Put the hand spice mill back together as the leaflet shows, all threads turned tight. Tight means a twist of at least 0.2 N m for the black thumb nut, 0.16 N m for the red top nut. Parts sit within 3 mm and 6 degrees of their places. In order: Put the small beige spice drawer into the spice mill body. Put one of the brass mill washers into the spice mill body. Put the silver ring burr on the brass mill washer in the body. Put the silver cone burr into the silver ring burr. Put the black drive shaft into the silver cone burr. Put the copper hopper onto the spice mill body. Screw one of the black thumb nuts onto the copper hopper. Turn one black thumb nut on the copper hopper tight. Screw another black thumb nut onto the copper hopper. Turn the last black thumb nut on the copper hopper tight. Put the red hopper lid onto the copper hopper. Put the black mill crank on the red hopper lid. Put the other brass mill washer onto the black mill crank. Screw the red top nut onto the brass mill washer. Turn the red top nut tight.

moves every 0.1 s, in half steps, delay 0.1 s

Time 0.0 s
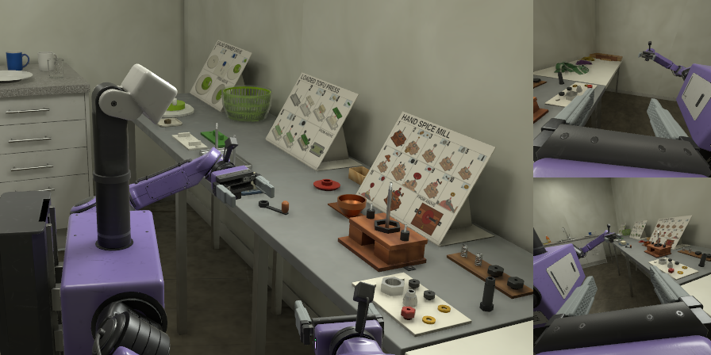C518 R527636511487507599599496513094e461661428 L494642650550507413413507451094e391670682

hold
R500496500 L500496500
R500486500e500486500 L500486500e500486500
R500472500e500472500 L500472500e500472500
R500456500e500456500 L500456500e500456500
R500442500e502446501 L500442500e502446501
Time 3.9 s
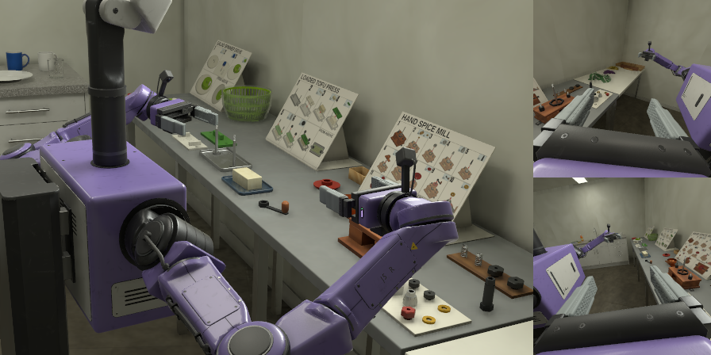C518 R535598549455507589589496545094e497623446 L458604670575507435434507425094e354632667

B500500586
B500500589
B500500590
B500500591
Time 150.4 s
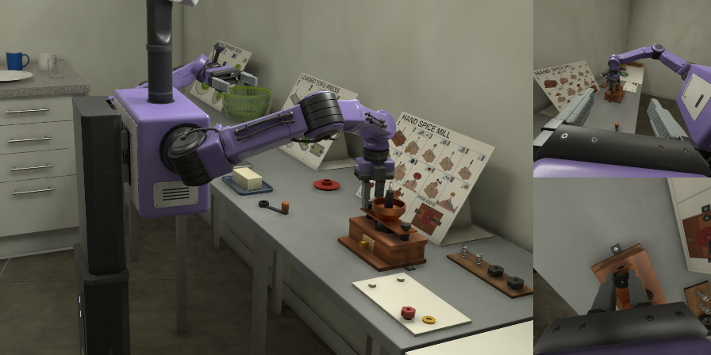C518 R573666701500600500600500506024e529587634 L483604791562507422422507438094e376632806

R500500500500648500500e495490504
R500500500500648500500
R500500500500648500500
R500500500501648498500
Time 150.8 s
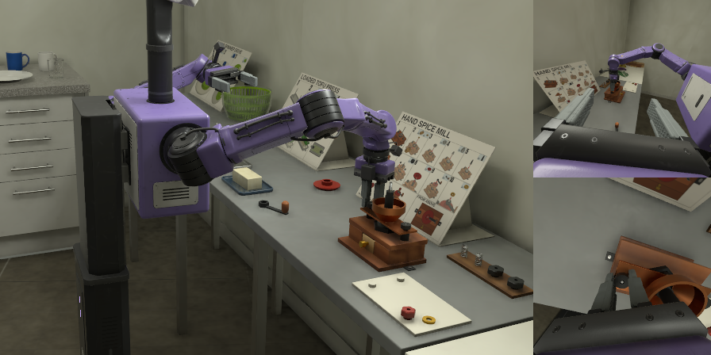C518 R573666701500600500574500432024e529586635 L483604791562507422422507438094e376632806

R500500500501648498500
R500500500501648498500
R500500500500648500500
R500500500500648500500
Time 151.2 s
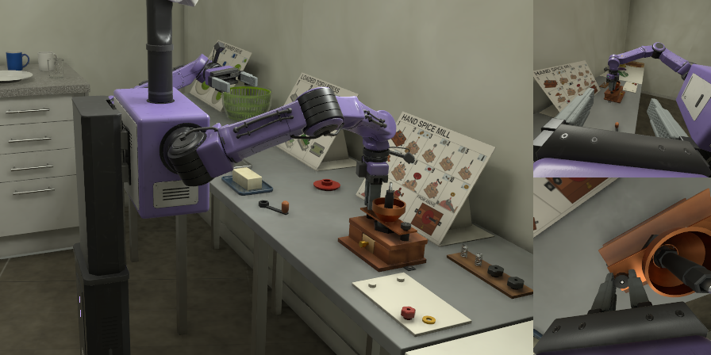C518 R573666701500600500502500400024e528585635 L483604791562507422422507438094e376632806

R500500500500648500500e493488505
R500500500500648500500
R500500500500648500500
R500500500500648500500
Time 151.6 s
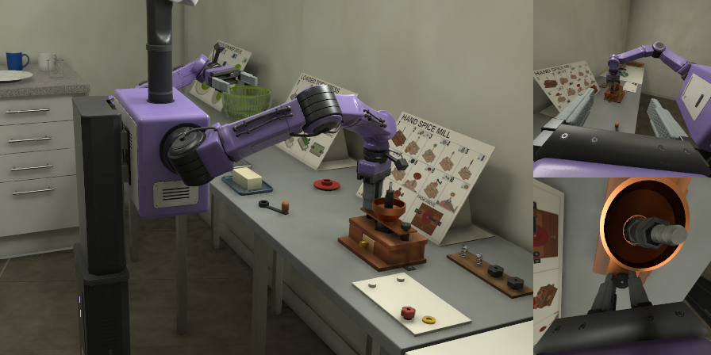C518 R573666701500600500430500429024e528584636 L483604791562507422422507438094e376632806

R500500500500642500500
R500500500500618500500
R500500500500588500500
R500500500500552500500
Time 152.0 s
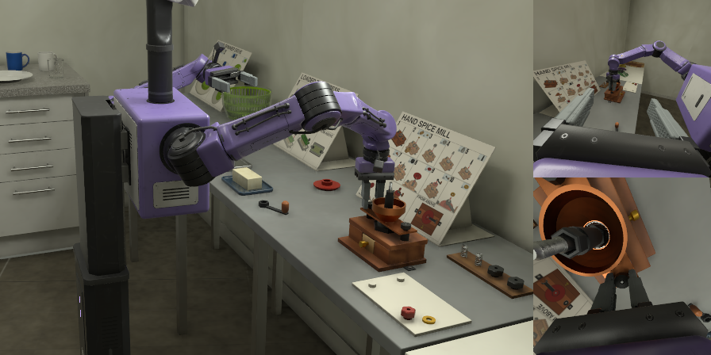C518 R573666701500600500400500496025e527583637 L483604791562507422422507438094e376632806

hold
hold
hold
hold
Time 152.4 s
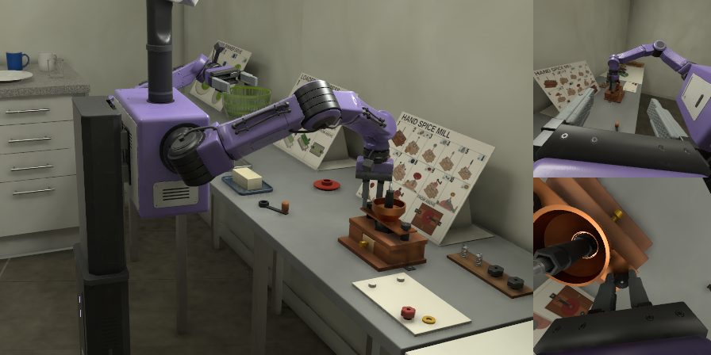C518 R573666701500600500402500518025e527582637 L483604791562507422422507438094e376632806

R500500500500528500500
R500500500500552500500
R500500500500566500500
R500500500500562500500
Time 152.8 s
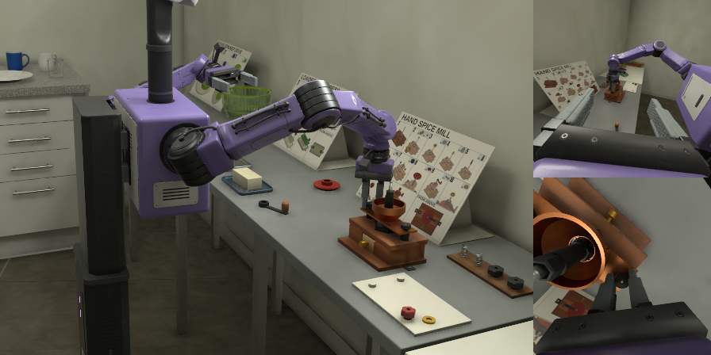C518 R573666702500600500405500532025e527582637 L483604791562507422422507438094e376632806

R499500497500544500500
hold
hold
hold
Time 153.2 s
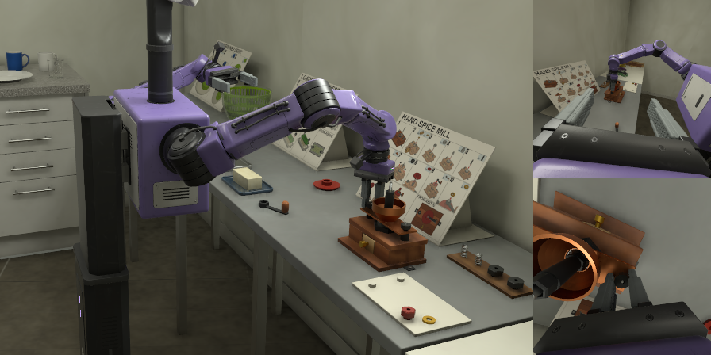C518 R573666701500600500415500553025e526582638 L483604791562507422422507438094e376632806

hold
R500500500500514500500
R500500500500524500500
R500500500500524500500
hold
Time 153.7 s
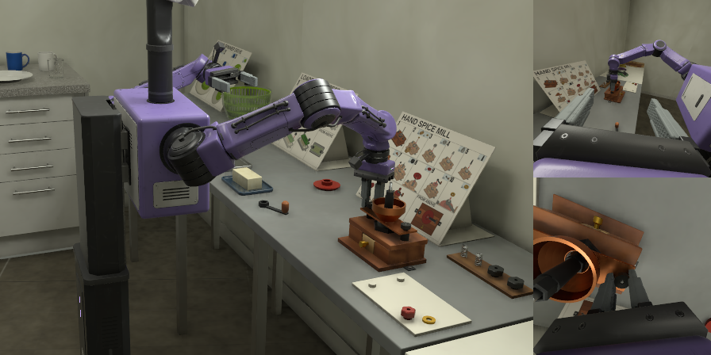C518 R573666701500600500418500557025e526582638 L483604791562507422422507438094e376632806

hold
hold
hold
R500500500500500500510
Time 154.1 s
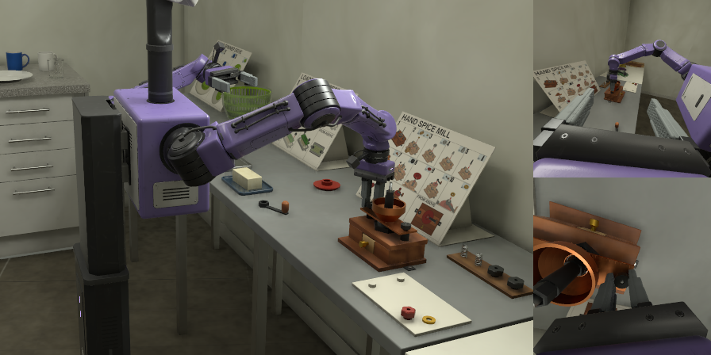C518 R573666701500600500422500562025e526582638 L483604791562507422422507438094e376632806

R500500500500500500505
hold
hold
R500492500
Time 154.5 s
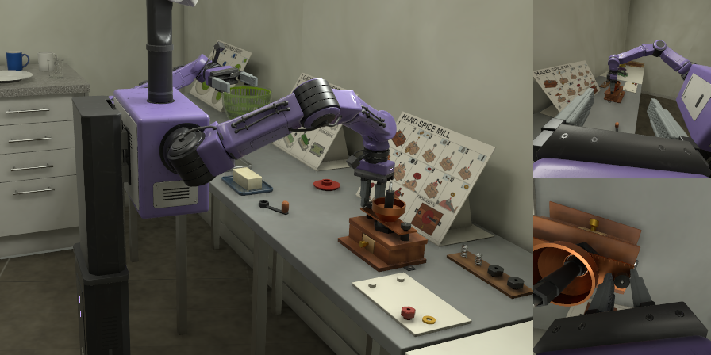C518 R573666701500600500422500562030e526582638 L483604791562507422422507438094e376632806

R500480500
R500458500e487476500
R498434499
R498422495500498500500
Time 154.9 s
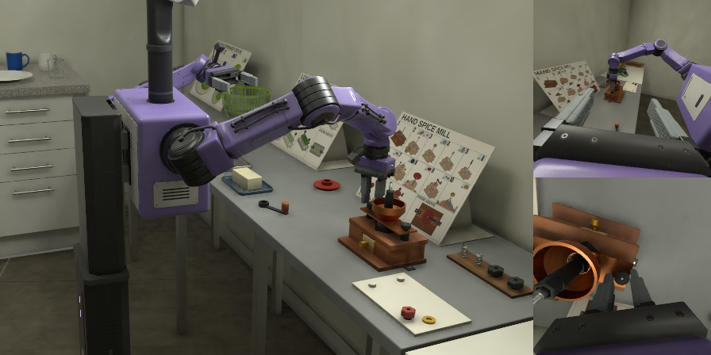C518 R573661701500600500422500562030e525579638 L483604791562507422422507438094e376632806

R495424488497494501500
R487440473494482503500
R478460452490468506500
R468474429484452509500
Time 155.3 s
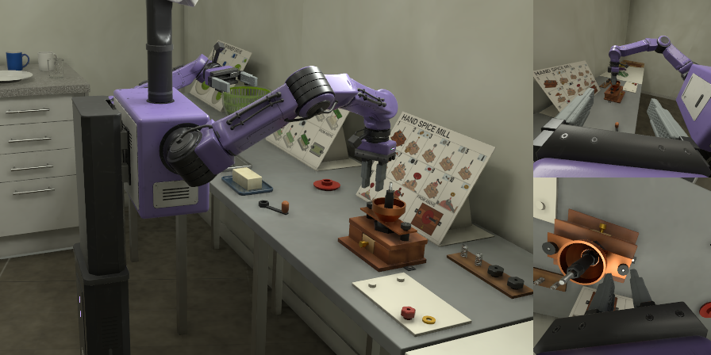C518 R571650698499600498417501557030e522574635 L483604791562507422422507438094e376632806

R462478405478438511500
R462480387474428511500
R471478376470418509500
R485478370467414507500
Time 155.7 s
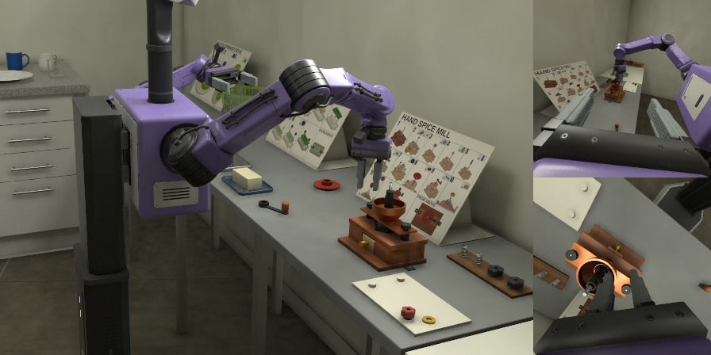C518 R566647683497599485403501524030e518569627 L483604791562507422422507438094e376632806

R501478369467412503500
R515478370464412499500
R523476372466412496500
R529476373466410491500
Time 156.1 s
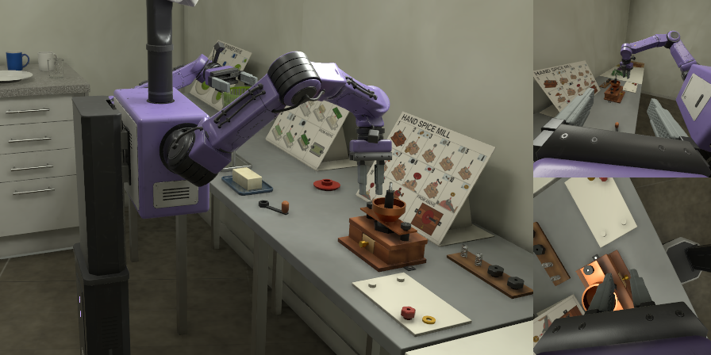C518 R566644665506595471402501482030e513565621 L483604791562507422422507438094e376632806

R535474374468410488500e439474427
R541474375469410481500
R544474378471412478500
R539476392475420478500
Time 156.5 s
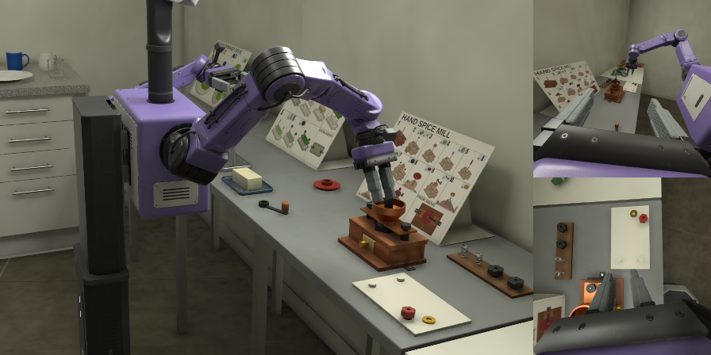C518 R572640645529589464421501439030e505561609 L483604791562507422422507438094e376632806

R532482415483432482500e447540386
R525486436485444485500e477606359
R523490449490452485500e498674345
R523490449491458486500e502724352
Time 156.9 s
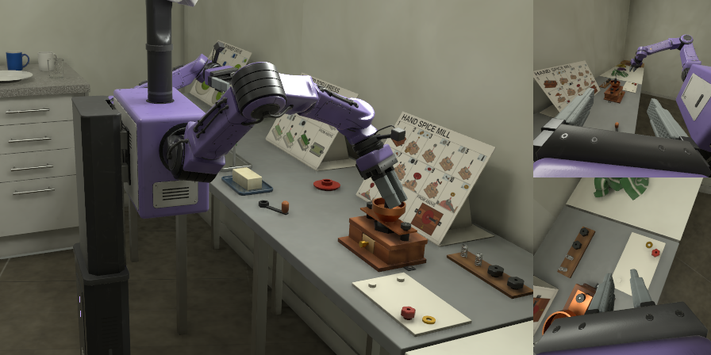C518 R577637632550582471449500414030e496566591 L483604791562507422422507438094e376632806

R526488442493456483500
R525486436494454481500
R524484433495450479500e461750454
R524484433495450479500e449708480
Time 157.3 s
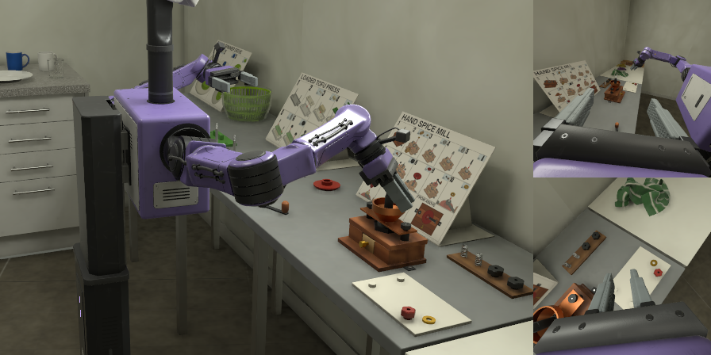C518 R581635624563576483473501404030e495602570 L483604791562507422422507438094e376632806

R522486433494452481500e444652495
R517490441495462484500e446600496
R513492455496470486500e459562501
R509494471498482490500e471530498
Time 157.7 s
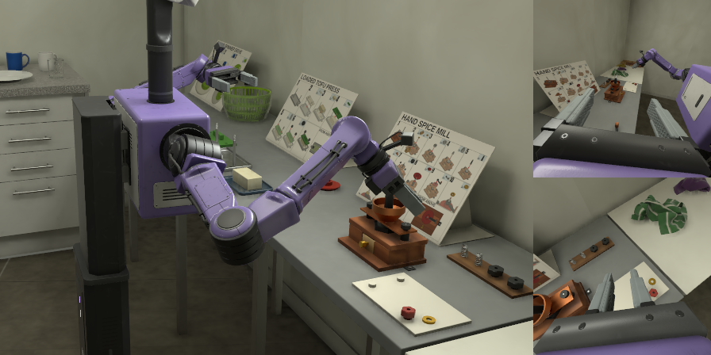C518 R584633614572569499498500400030e487631567 L483604791562507422422507438094e376632806

R507496483499488493500e480516499
Re488502496
hold
hold
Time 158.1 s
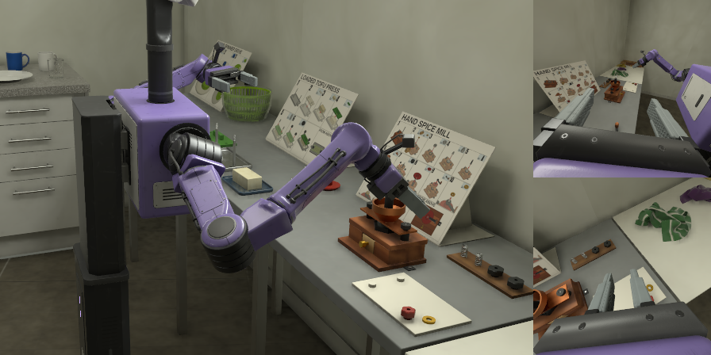C518 R585632611574567504505500400030e483635567 L483604791562507422422507438094e376632806

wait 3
L503496499498500499500
L509488500496498495500
L521476500493496492500e507488508
L535462503488492489500e511482513
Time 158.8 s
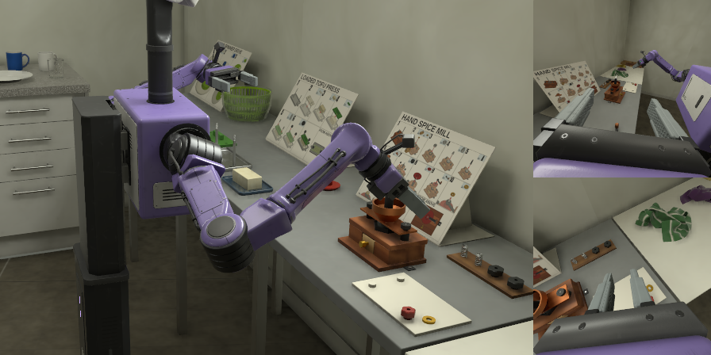C518 R585632611574567504505500400030e483634567 L483603791563506422422507438094e377632806

L548448503483490484500e516474517
L562438506478484482500e521470520
L577432513475480480500e524466524
L589430520473472479500e533460527
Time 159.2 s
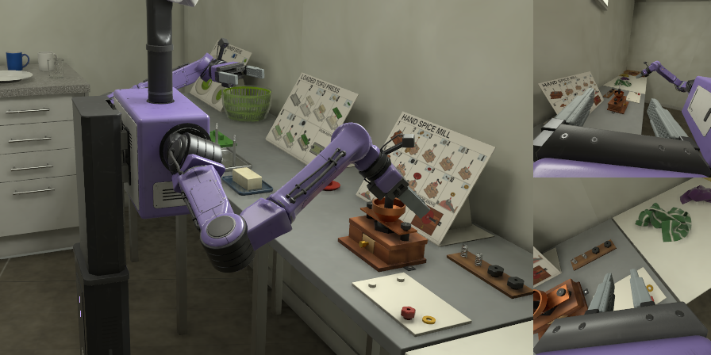C518 R585632611575567504505500400030e483634567 L491595791567493426426507433094e380627809

L602434529472466481500e537458529
R500498500 L615444539471458487500e541458529
L627460547472452494500e552456530
L635480553474446502500e557458528
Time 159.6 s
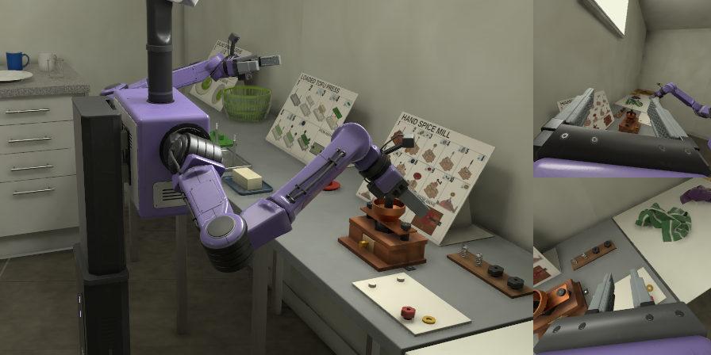C518 R585632611575567504505500400030e483634567 L507585796577476441440503420094e387620814

L637508557478442511500
L636536559483438520500
L631566556488438532500
L620596548493440544500
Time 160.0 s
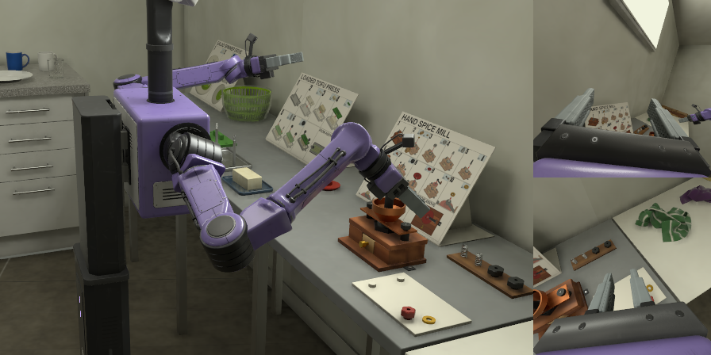C518 R585632611575567504505500400030e483634567 L526584803590474465462491408094e394615817

L606622536499446554500e575468517
L587640524502452560500e575476513
L569650511507458565500e577478509
L547656500509466568500e571482506
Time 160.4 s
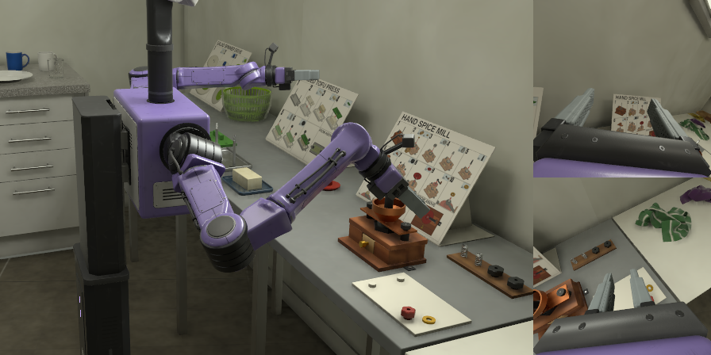C518 R585632611574567504505500400030e483634567 L544600810600497494494484401094e406610820

L528652490509474568500e566484503
L509642482510482566500e561488501
L497626476508488561500e555494500
L491606475509492552500
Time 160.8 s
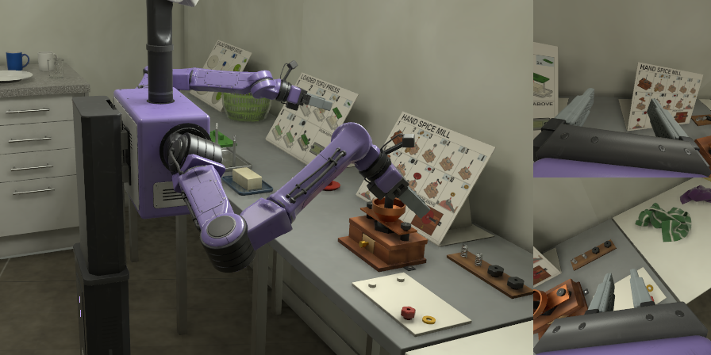C518 R585632611574567504505500400030e483634567 L550624809594532511515490402094e416607821

L485586476506494544500
L487564482505496532500
L489540487502498522500
L495520493
